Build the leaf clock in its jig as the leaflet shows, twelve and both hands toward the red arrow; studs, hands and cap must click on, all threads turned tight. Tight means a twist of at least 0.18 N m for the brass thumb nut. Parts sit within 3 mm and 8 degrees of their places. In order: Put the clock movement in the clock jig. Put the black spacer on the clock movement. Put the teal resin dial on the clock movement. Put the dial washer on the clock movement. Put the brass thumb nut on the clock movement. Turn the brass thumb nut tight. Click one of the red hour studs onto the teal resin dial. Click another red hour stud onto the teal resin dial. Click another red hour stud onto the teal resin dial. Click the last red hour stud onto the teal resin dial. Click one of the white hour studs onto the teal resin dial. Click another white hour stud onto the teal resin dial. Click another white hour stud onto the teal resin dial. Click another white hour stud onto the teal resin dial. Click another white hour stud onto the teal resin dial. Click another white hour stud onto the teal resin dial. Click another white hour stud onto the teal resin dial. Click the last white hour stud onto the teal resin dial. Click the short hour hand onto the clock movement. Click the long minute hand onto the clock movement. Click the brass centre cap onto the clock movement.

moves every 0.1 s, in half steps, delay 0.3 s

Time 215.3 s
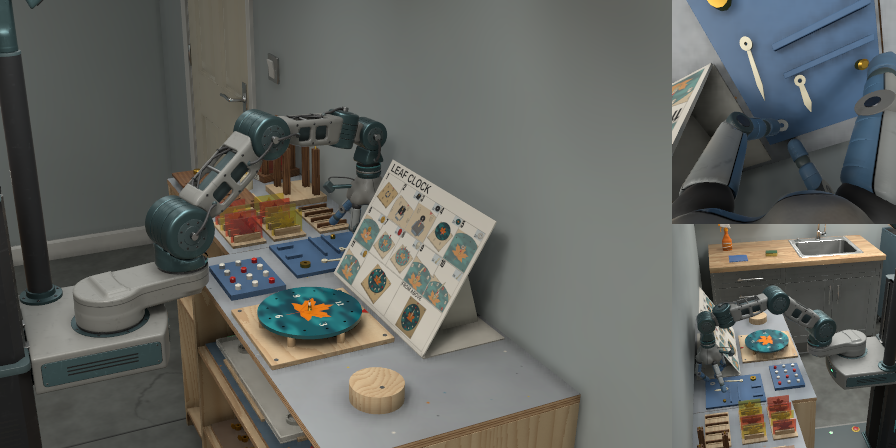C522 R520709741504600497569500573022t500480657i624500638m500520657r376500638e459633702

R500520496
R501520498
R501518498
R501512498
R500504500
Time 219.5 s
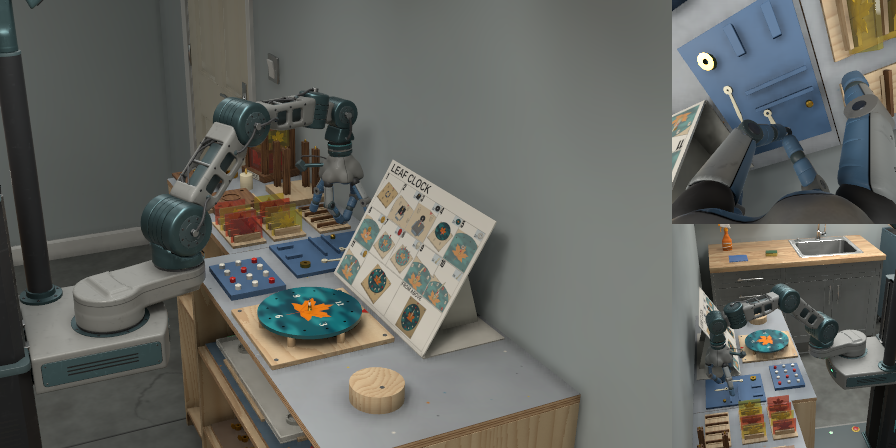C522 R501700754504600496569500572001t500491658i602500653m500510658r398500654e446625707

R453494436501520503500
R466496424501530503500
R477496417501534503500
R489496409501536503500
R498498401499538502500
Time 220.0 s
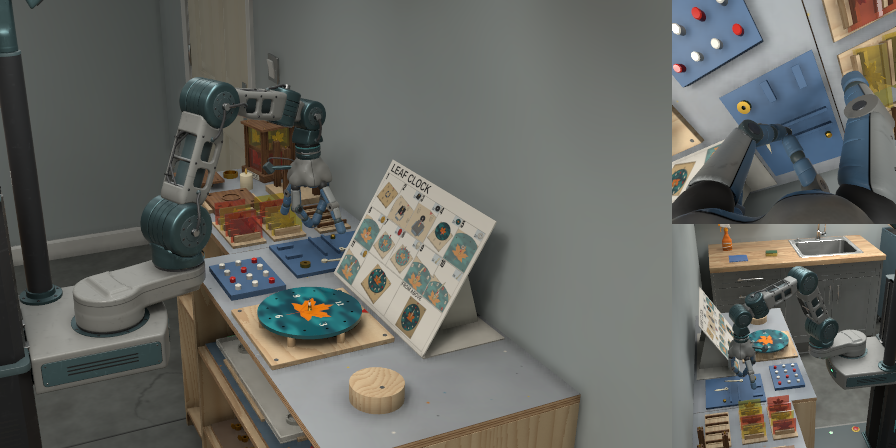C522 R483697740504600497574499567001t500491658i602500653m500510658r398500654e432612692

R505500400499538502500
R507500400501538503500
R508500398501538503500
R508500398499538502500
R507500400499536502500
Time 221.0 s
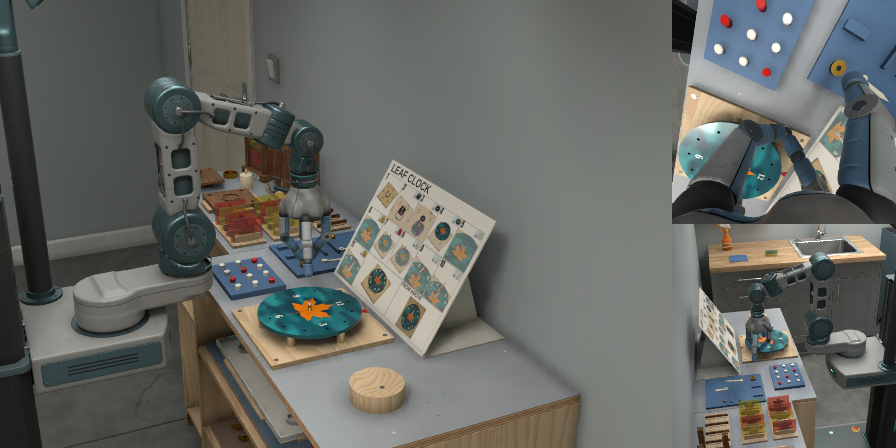C522 R483697688501600499600499505001t500491658i602500653m500510658r398500654e419607665

R508500405500532500500
R507502411500526500500
R506506432500516500500
R503508456
R501504481
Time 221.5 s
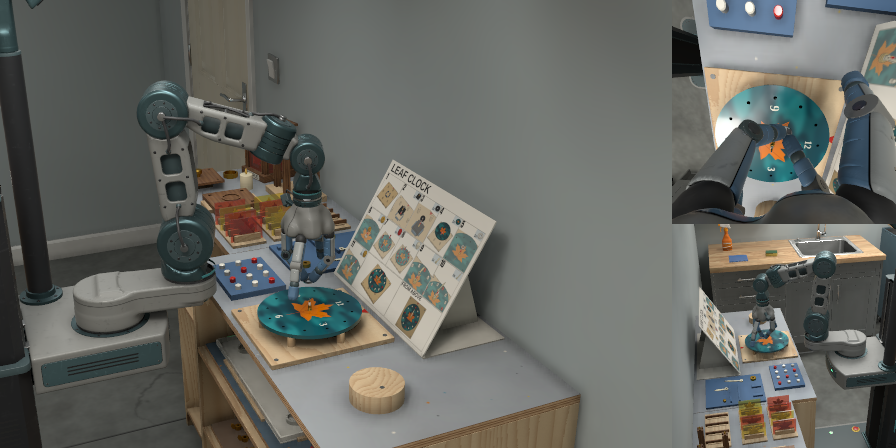C522 R485697661500600500596500471001t500491658i602500653m500510658r398500654e417608658

hold
hold
hold
R500510500
R500522500
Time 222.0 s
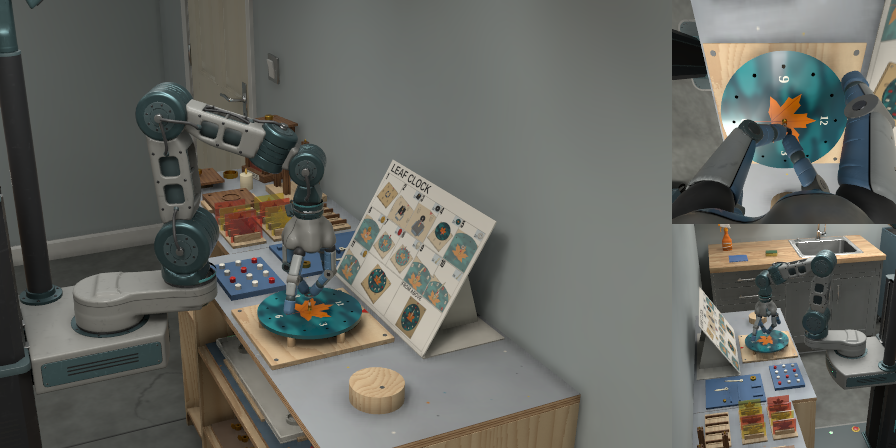C522 R486698651500600500594500465001t500491658i602500653m500510658r398500654e418607655

R502526501
R500524500
R500522500
R500520500
R500514500
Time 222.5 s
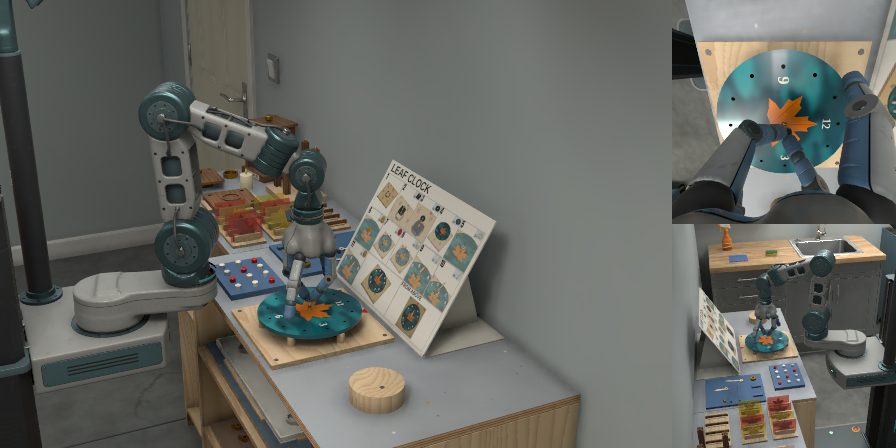C522 R486702651500600500594500465001t500491658i602500653m500510658r398500654e420607655

hold
hold
hold
R500500500t500503499m500496498
R500496500t500501500m500501500
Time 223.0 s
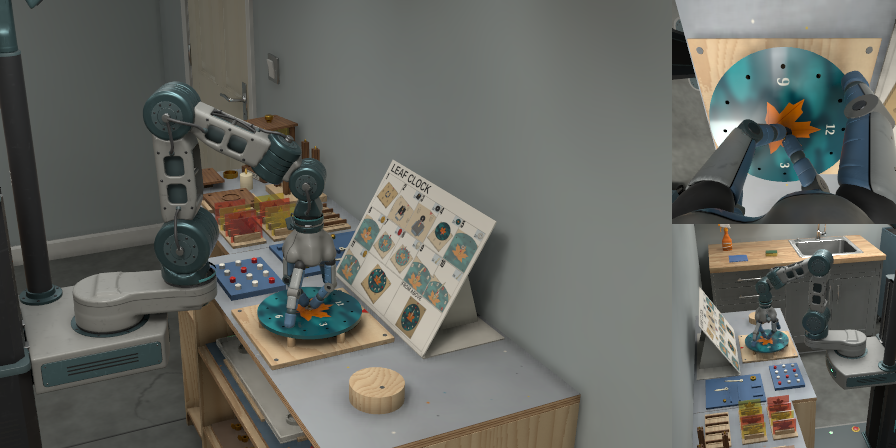C522 R486706651500600500594500465001t500490658i602500653m500510658r398500654e422607655

R500482500t500498500m500502500
R499466502t500495500m500504500
R491454507t500487500i506500497m500510500r494500496
R482454515t500484499i512500492m500520500r486500491
R473468522t500483500i514500491m500517500r486500491
R469486525i514500490r487500491
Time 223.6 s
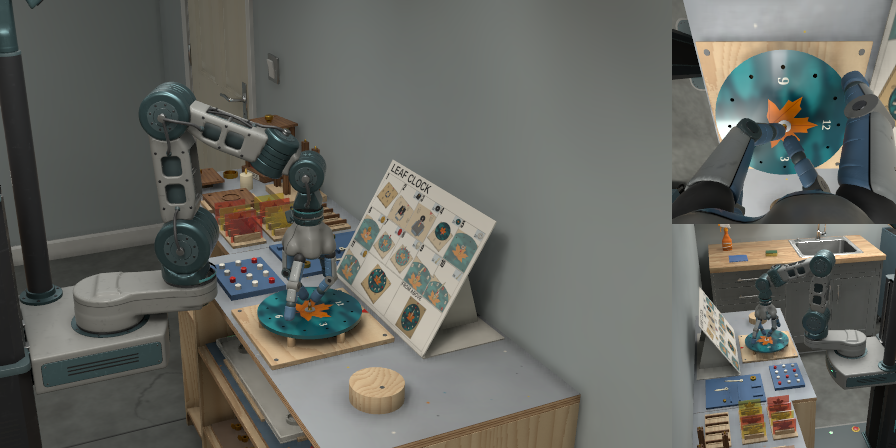C522 R485700651500600500594500465007t500488658i602500653m500513658r398500654e420607655

R479498518r490500492
Rt500498500i508500494r492500493
Ri505500495r494500495
hold
R499500502t500506500i502500498m500494500
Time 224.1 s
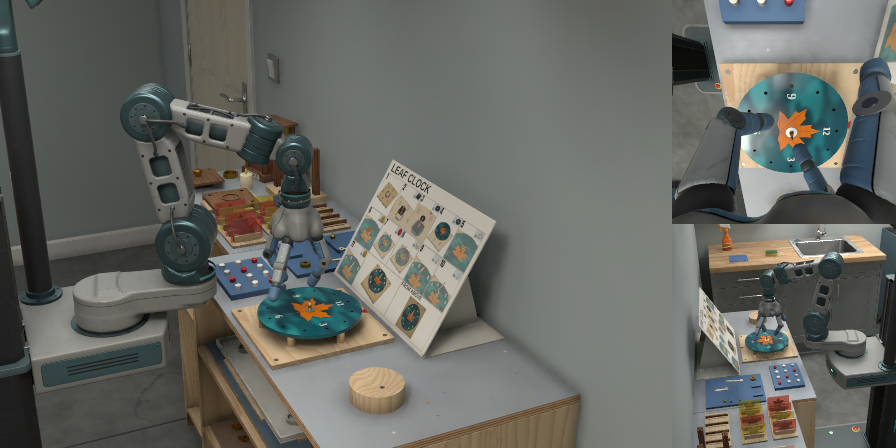C522 R479695656500600500594500465043t500469658i619500642m500531658r381500642e410609657

R501500520
R501502543500502500500
R501504571500504500500t500503499m500496499
R503504591t500506498i497500503m500491497r506500505
R503504601500502500500t500501500i500500499m500499500r499500500
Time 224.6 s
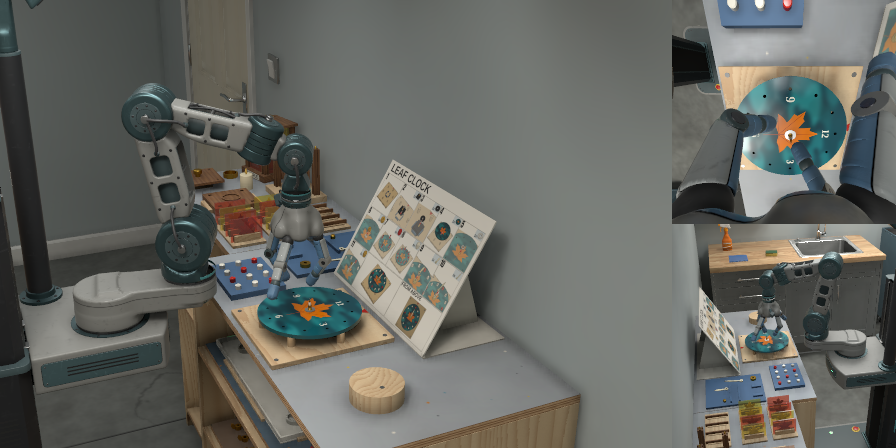C522 R480695659500600500594500465034t500473658i624500638m500527658r376500638e410609658

R502506605500504500500r499500499
R502506605
R504506606r499500499
R504506606503502499500
R502506603503504499500
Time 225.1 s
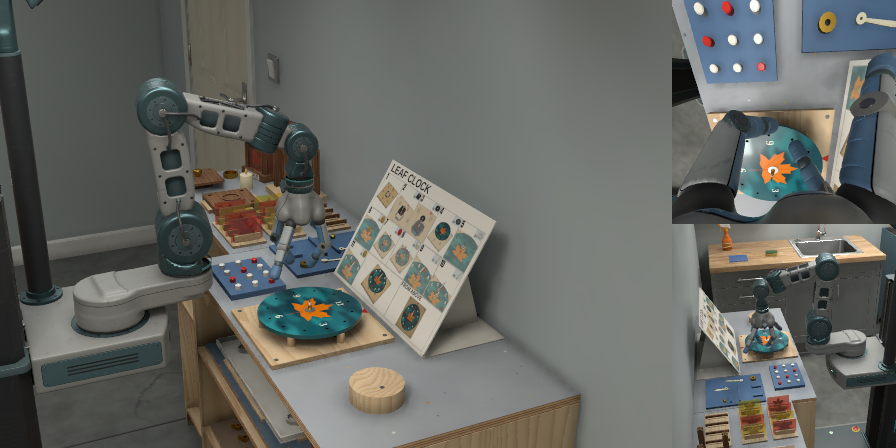C522 R480696684499600499592500461028t500476657i624500638m500523657r376500639e414608665

R502510599
R503516591500502500500
R503528573500504500500
R502538552
R500542528503502499500
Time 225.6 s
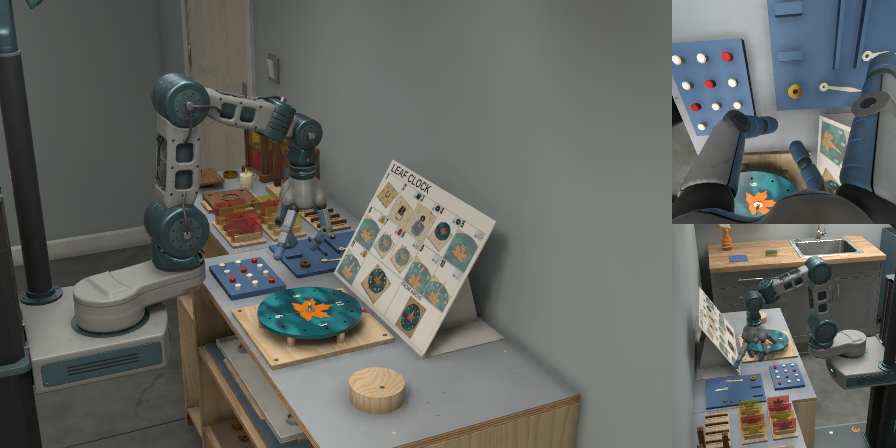C522 R481699712500600499591500459030t500476657i624500638m500524658r376500638e422608677

R500540513
R501526503
hold
hold
hold
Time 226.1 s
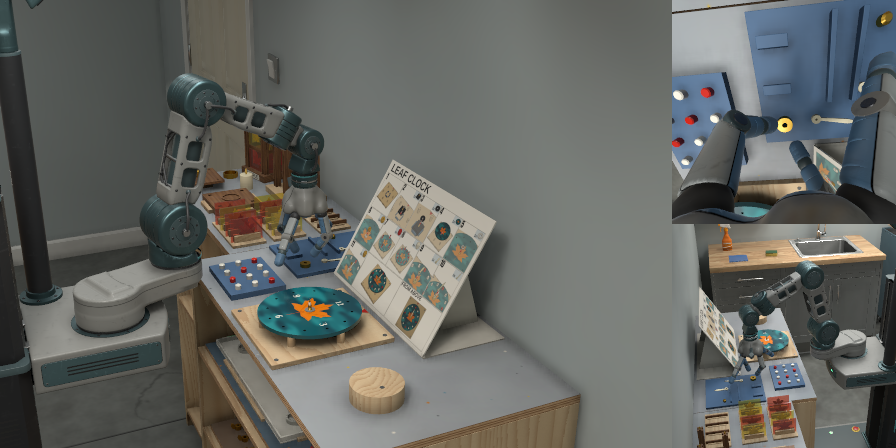C522 R481709722499600499590500457030t500476657i624500638m500524658r376500638e428610686

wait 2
R500508500
R499518502
R499522502
R498520499
R500520500
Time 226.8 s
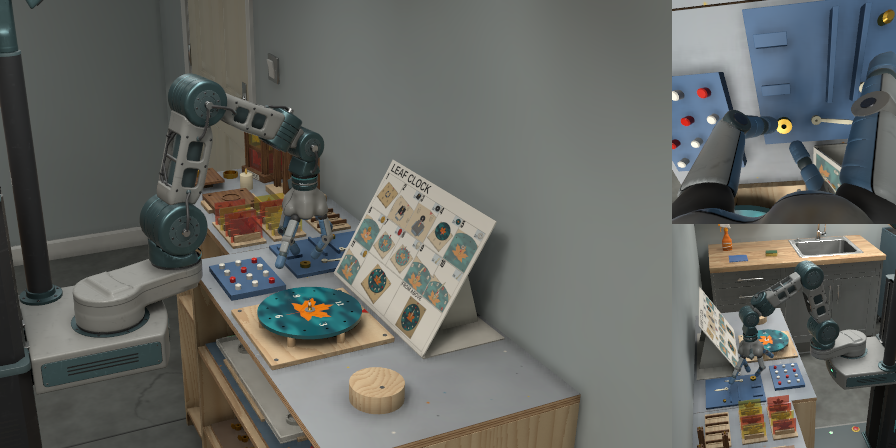C522 R481709722500600500590500457030t500476657i624500638m500524658r376500638e429610686

R500518500
R500510500
hold
Rt500505500m500495500
hold
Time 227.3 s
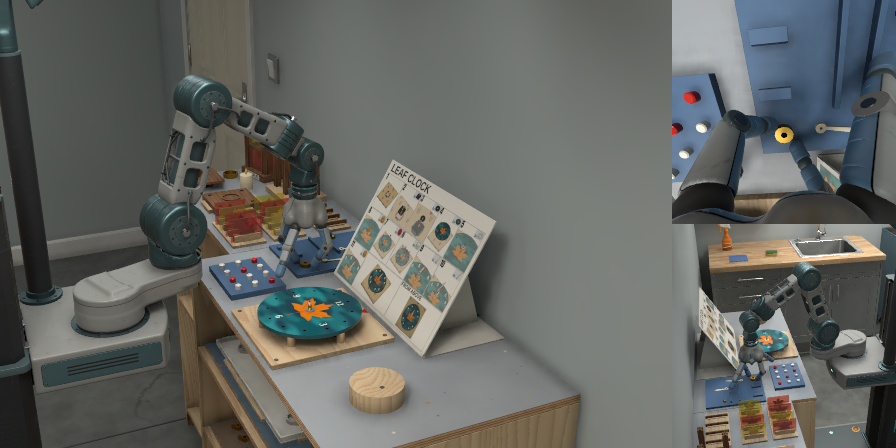C522 R481715722500600500590500457030t500476657i624500638m500524658r376500638e431611688

Rt500505500
Rt500501500m500498500
R500504500t500503499i499500501m500495498r502500502
Rt500504498i496500504m500494497r506500506
Ri494500505m500493497
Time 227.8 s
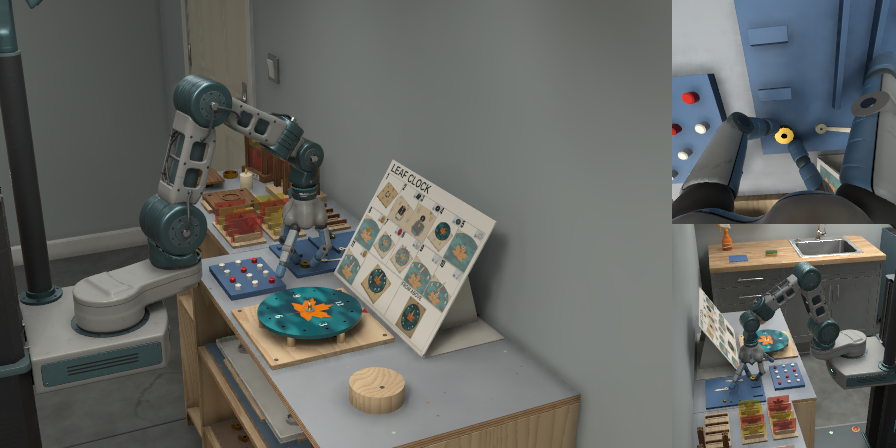C522 R481715722500600500590500457023t500479658i624500638m500521658r376500638e431611688

Rt500504498i494500505r506500505
Ri495500504
Ri494500505
Ri494500505r504500503
hold
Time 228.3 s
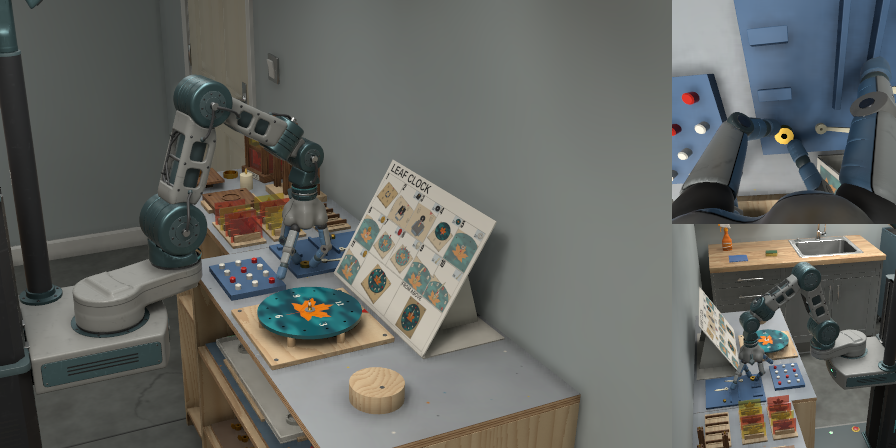C522 R481715722500600500590500457021t500480657i618500643m500520657r382500644e431611688

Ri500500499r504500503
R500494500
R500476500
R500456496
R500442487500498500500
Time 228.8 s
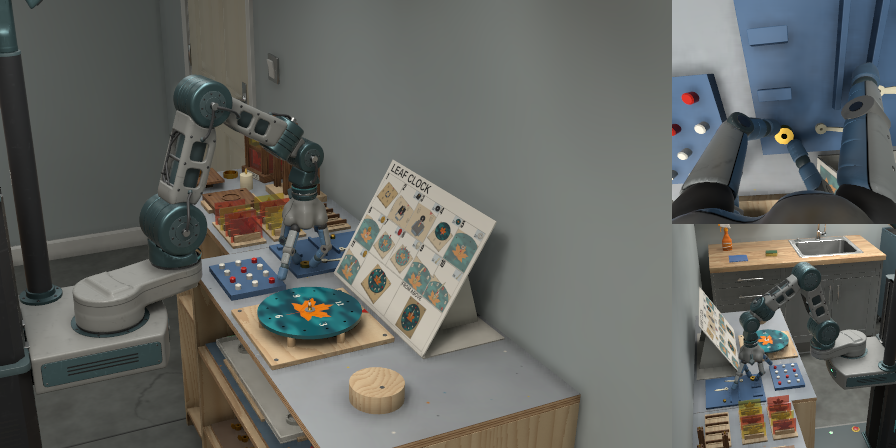C522 R481715722500600500590500457021t500480657i613500647m500520657r387500647e431611688

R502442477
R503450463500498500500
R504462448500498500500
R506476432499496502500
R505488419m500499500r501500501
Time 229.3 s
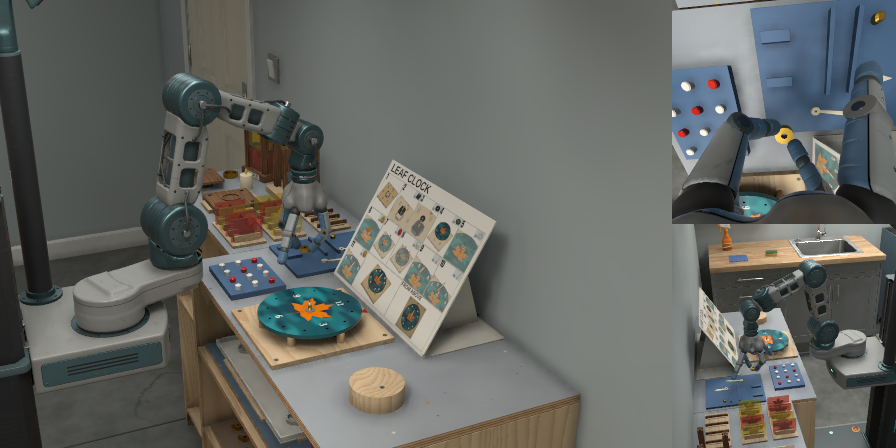C522 R481703719500600500591500458021t500480657i615500646m500520657r388500648e426609683

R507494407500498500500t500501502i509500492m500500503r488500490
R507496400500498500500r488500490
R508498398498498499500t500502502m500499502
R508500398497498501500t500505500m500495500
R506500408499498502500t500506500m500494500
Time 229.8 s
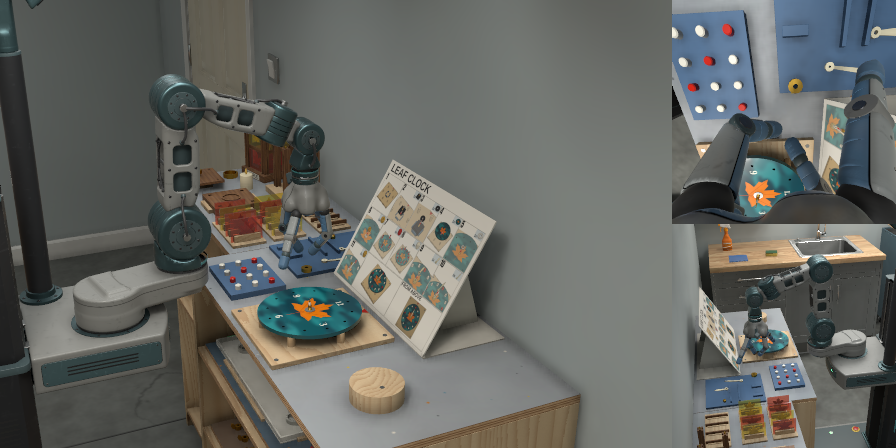C522 R482698698500600501592500461012t500484657i618500643m500515657r383500645e420607673

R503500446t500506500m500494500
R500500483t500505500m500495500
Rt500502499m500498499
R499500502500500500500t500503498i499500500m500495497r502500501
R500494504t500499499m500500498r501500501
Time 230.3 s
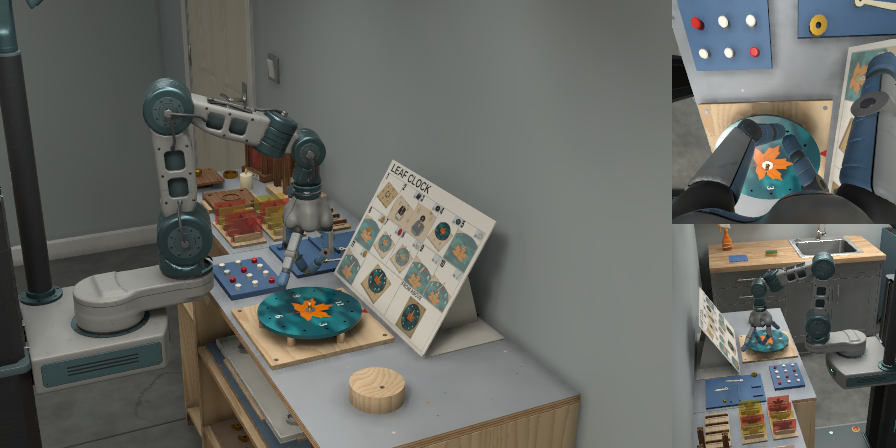C522 R484698677500600501592501462002t500490658i624500638m500510658r376500638e418607664

R500488513t500491500i500500499m500509500
R498494533500502500500t500485501i501500499m500516500r499500499
R496506556500506500500t500486501i500500501m500515501
R497516578500510500500t500491500
R496522592498510499500i501500500
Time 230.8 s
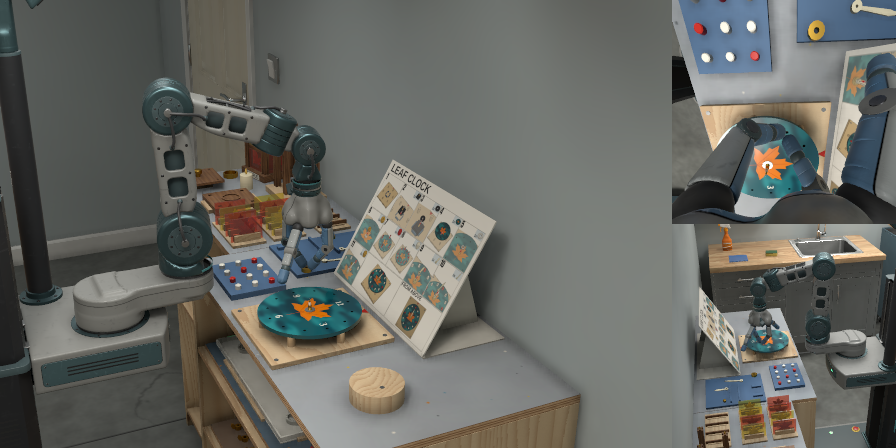C522 R484696679500600501592501462005t500487657i623500638m500512657r377500639e417607664

R494526596500508500500
R494526596501508498500i501500499
R496528586501510498500
R496528575500508500500
R498528551500506500500
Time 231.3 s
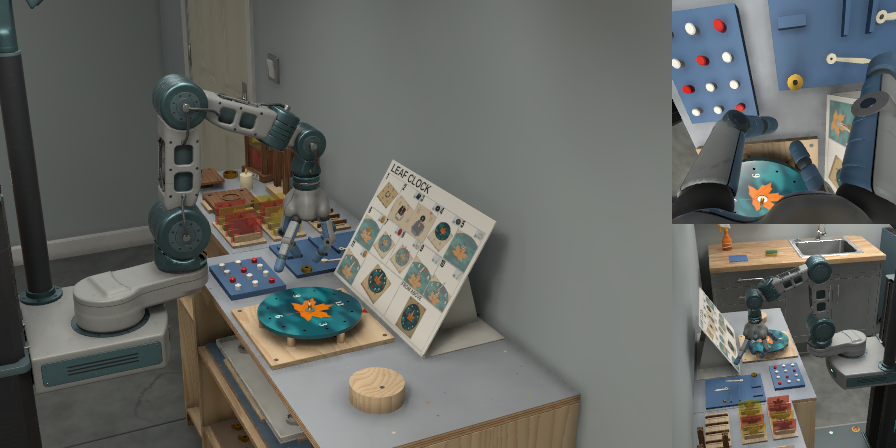C522 R482701701499600500589501454030t500475657i624500638m500524658r376500638e422607673

R499526525
R499516508
R497506501503500499500
hold
hold
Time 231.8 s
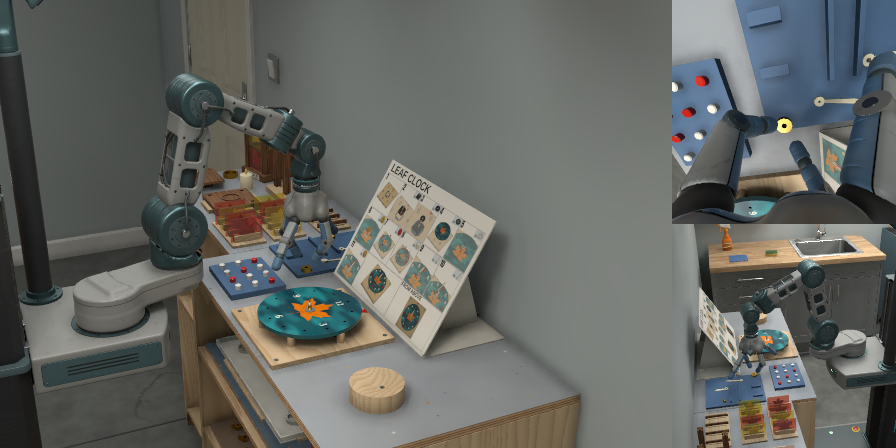C522 R482708716499600499586500449030t500475657i624500638m500524658r376500638e427609683

hold
hold
R501500498
hold
R503500499
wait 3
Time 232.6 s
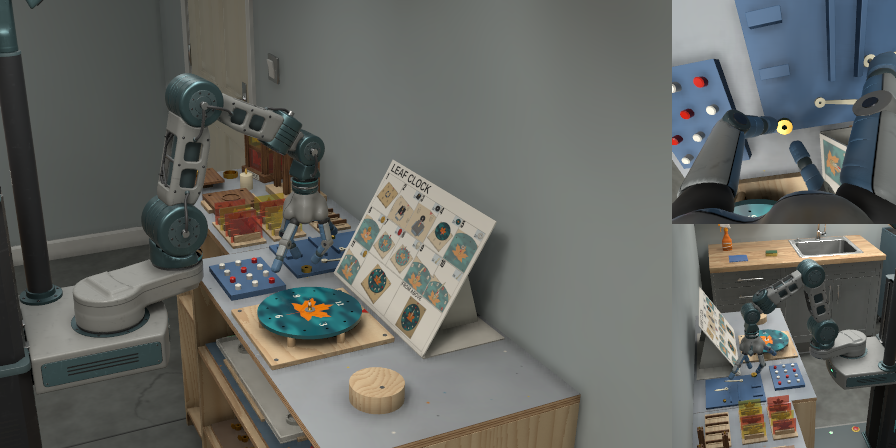C522 R482709716500600500586500449030t500475657i624500638m500524658r376500638e427609683

R498512499
R498526499
R500532500
R500528500
R500516500
hold
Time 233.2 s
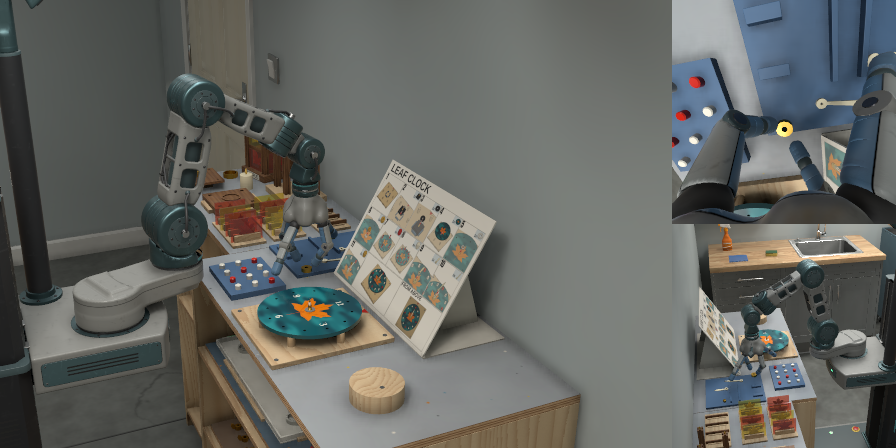C522 R482712716500600500586500449030t500475657i624500638m500524658r376500638e429609684

Rt500504501m500494500
hold
hold
Rt500506500m500494500
Rt500502499m500498499
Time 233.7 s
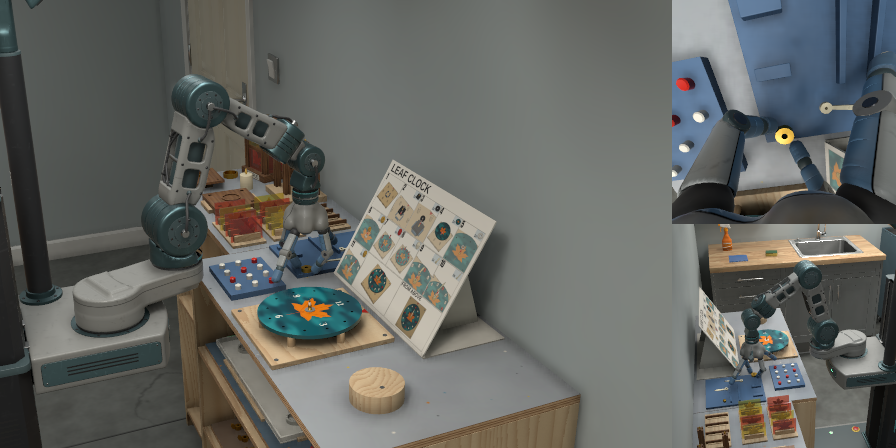C522 R481715716500600500586500449029t500476657i624500638m500524658r376500638e430610685

Rt500504498i498500502m500494497r502500502
Rt500504497i495500504m500493496r504500504
Rt500505498i494500506m500492497r505500505
Ri494500505r507500505
Ri493500505r507500505
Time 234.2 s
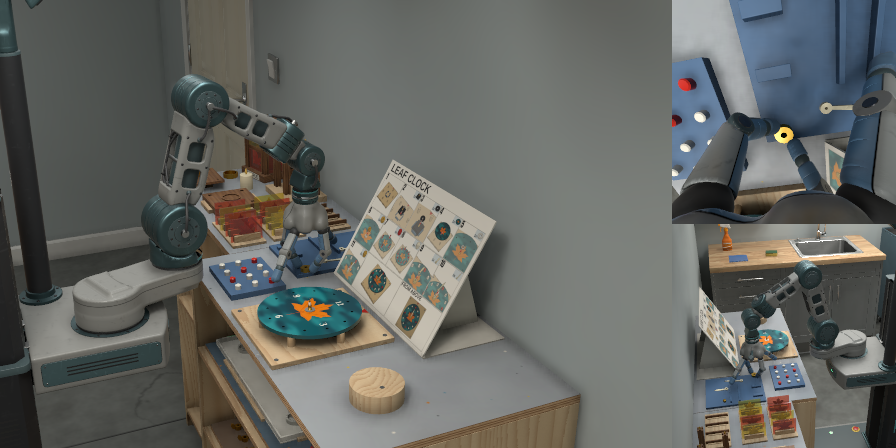C522 R481715716500600500586501449021t500479658i624500638m500520658r376500638e430610685

hold
Ri495500504r506500504
Ri495500504r504500503
R500500500
R501484498i499500501r503500502
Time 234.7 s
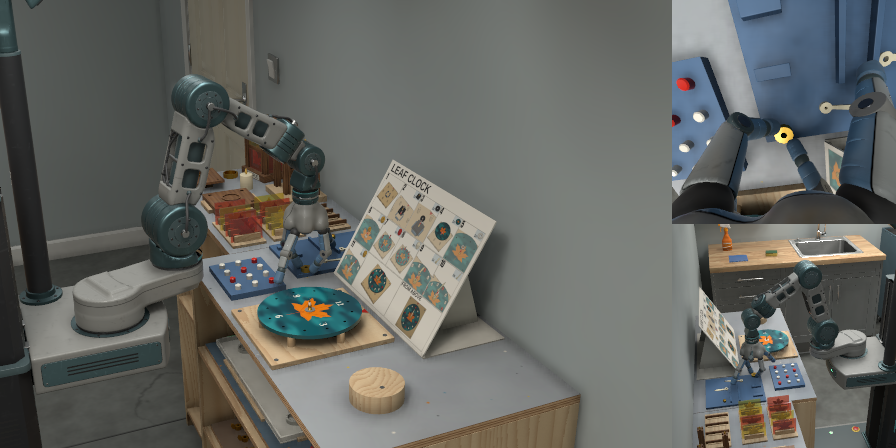C522 R482715716500600500586500449020t500480657i615500646m500519658r385500645e430610685

R501464498
R501446492500498500500
R501438481500494500500i504500497r501500501
R502444465500494500500
R504456448500494500500
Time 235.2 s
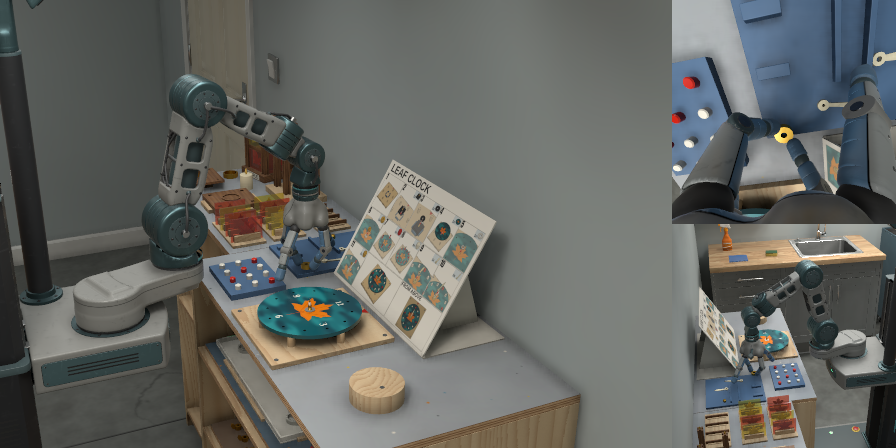C522 R482712715500600500586500449020t500480658i611500649m500519658r390500648e428609683

R504472431499494502500
R505484419497494501500
R505494406497494501500
R506498398500494500500
R507498394500494500500
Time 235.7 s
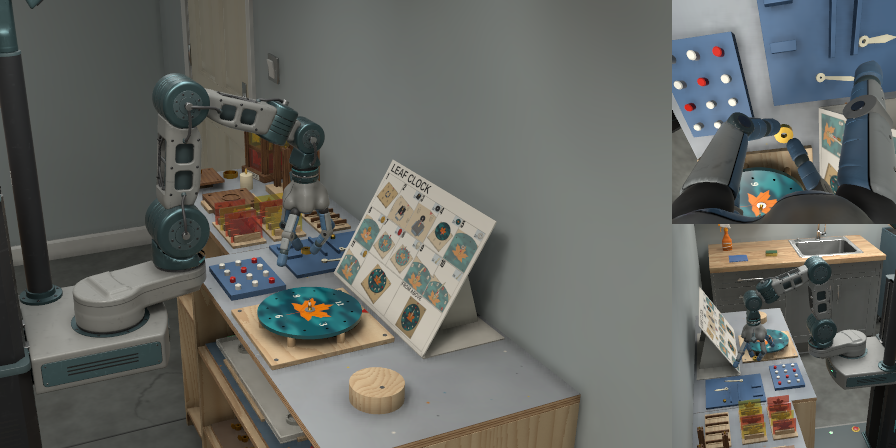C522 R482699704500600501589500454020t500480658i615500646m500519658r390500649e421607675

R508498392500494500500
R507498394497494501500
R505498395497494501500
R506498404500494500500
R504500414500496500500
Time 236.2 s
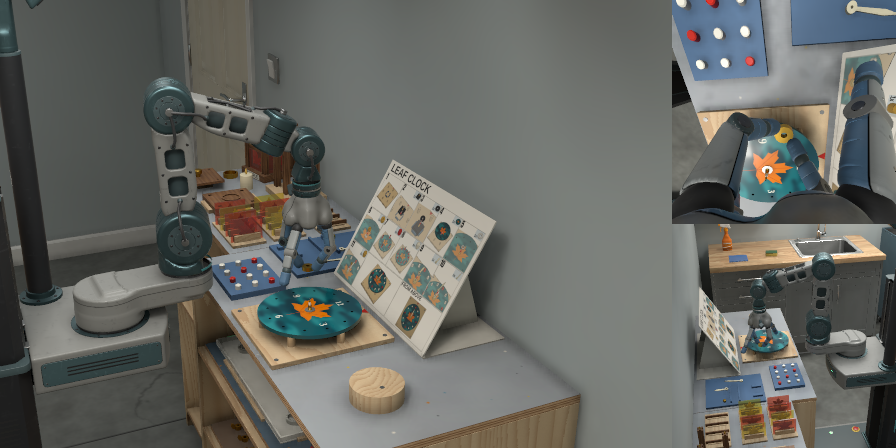C522 R484698677500600501591500460020t500480658i615500646m500519658r391500649e417607664

R504502437498496499500
R502504460
R501502481497498501500
hold
hold
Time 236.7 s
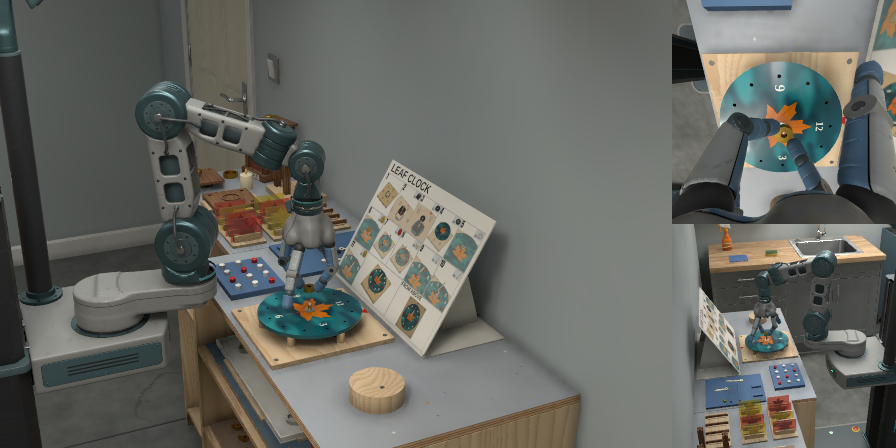C522 R486698653500600501593500464020t500480658i615500646m500519658r391500649e418608657

hold
hold
R502512501
R502522501t500504499m500492496
R502526501
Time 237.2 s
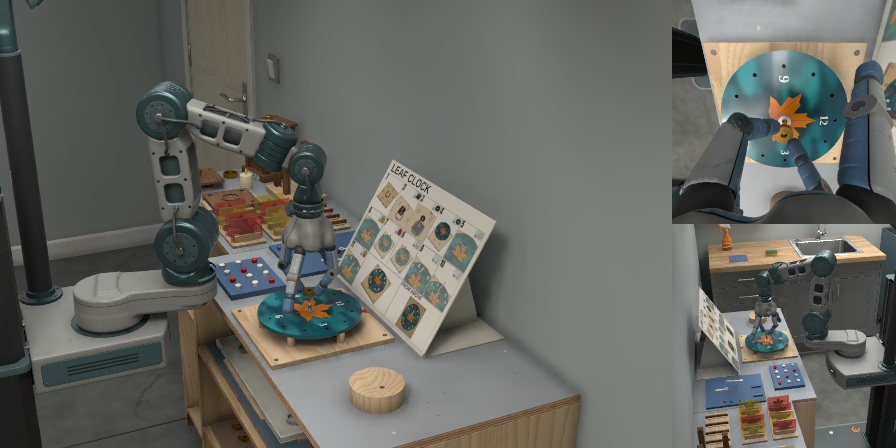C522 R486698651500600500594500465020t500480658i615500646m500519658r391500649e418607656

R500524500
R499516502
hold
R498502499
hold
